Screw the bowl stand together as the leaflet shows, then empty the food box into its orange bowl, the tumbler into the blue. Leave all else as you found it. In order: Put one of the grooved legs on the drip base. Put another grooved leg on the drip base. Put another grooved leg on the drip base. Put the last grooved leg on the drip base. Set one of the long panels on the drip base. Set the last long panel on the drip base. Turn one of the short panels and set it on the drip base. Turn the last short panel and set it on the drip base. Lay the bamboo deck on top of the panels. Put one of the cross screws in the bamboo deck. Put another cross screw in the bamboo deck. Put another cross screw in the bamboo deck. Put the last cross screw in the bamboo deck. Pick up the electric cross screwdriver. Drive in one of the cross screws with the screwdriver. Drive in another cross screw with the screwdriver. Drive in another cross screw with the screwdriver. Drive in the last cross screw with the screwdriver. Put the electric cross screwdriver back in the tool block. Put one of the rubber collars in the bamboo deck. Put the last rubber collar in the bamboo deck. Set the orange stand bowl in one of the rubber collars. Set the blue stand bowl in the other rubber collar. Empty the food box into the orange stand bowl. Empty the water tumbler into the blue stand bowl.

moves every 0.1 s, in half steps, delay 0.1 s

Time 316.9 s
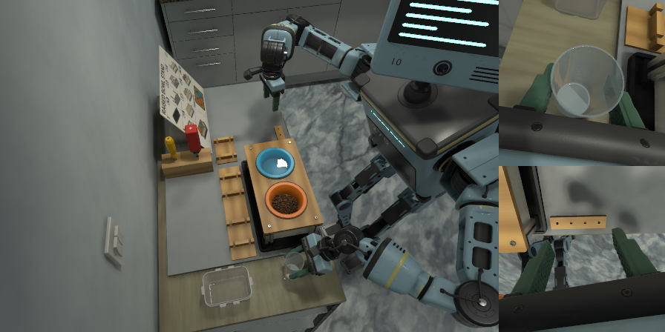C554 R517699471501600499462501593068e542667541 L526740333426567489483498599055e628693292

hold
hold
hold
hold
L500500500500500500527
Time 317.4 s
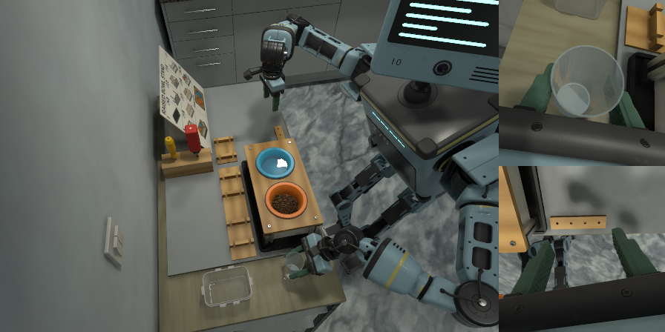C554 R517699471501600499462501593068e542667541 L526740333426567489483498599055e628693292

hold
L500500500
hold
L503498501
L516484503
